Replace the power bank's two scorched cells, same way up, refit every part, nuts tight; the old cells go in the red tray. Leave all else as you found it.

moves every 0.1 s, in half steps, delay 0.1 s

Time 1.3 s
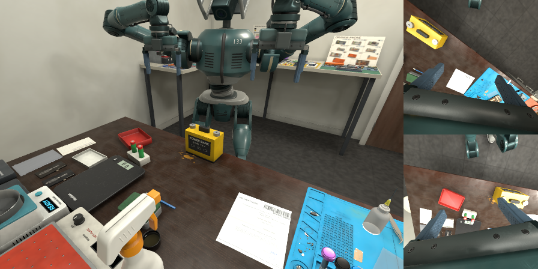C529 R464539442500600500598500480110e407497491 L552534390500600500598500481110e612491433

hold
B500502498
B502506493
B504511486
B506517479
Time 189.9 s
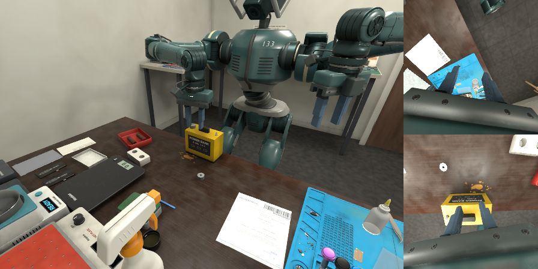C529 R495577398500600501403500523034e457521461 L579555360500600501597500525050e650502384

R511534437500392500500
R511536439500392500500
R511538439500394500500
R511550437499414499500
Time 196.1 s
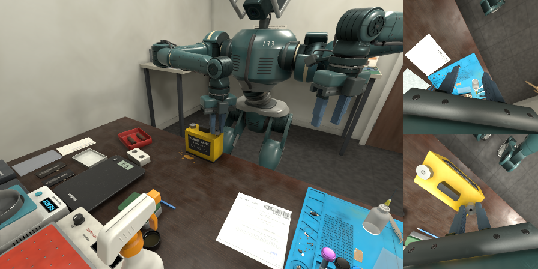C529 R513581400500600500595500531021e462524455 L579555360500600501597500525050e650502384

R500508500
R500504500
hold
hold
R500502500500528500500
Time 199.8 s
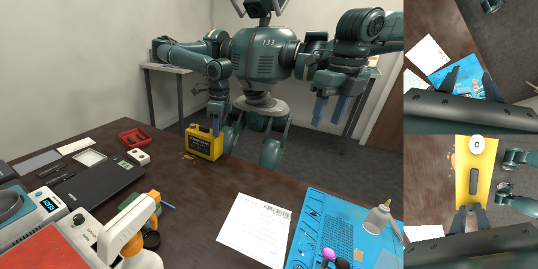C529 R513582400500600500540500591026e463520455 L579555360500600501597500525050e650501384

hold
hold
R500500500500496500500
R500500500500472500500
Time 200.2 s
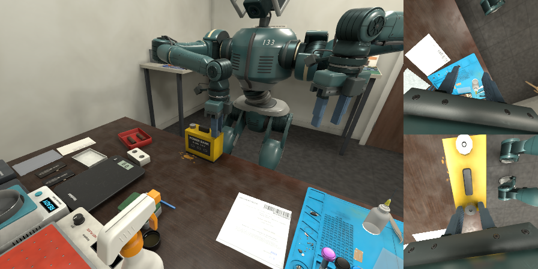C529 R514583400500600500546500589031e463520455 L579555360500600501597500525050e650501384

R500500500500444500500
R500500500500416500500
R500500500500396500500
R500498500500388500500
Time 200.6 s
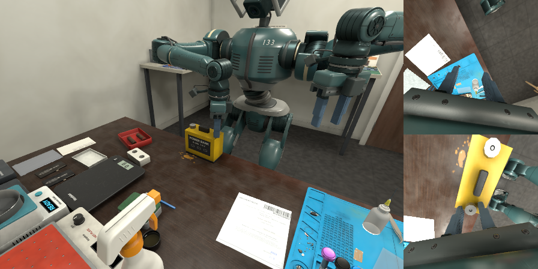C529 R514583400500600500499500600031e463521455 L579555360500600501597500525050e650501384

R500498500500388500500
R500500500500386500500
R500500500500386500500
R500500500500388500500
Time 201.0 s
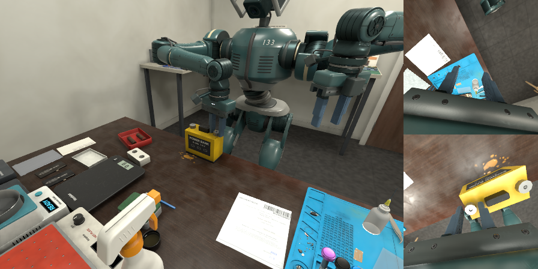C529 R514582400500600500425500566031e463521455 L579555360500600501597500525050e650501384

R500500500500388500500
R500500500501388499500
R500500500501386499500
R500500500500386500500
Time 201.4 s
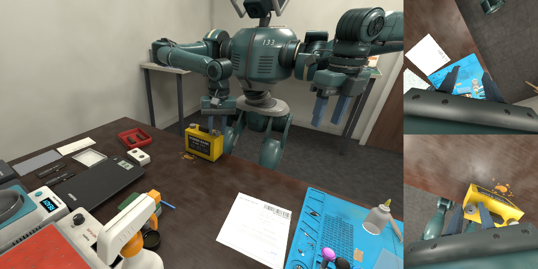C529 R513582400500600500401500488031e463522455 L579555360500600501597500525050e650501384

R500500500500386500500
R500500500500388500500
R500500500500388500500
R500500500500386500500
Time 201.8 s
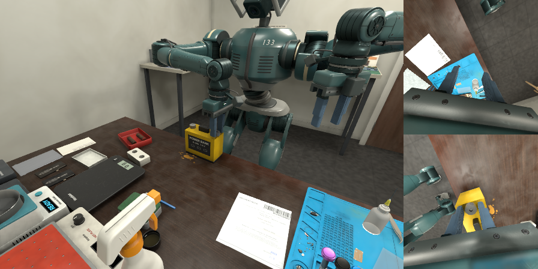C529 R514582400500600500443500418031e462523455 L579555360500600501597500525050e650501384

R500500500501388499500
R500500500501388499500
R500500500500386500500
R500500500500386500500
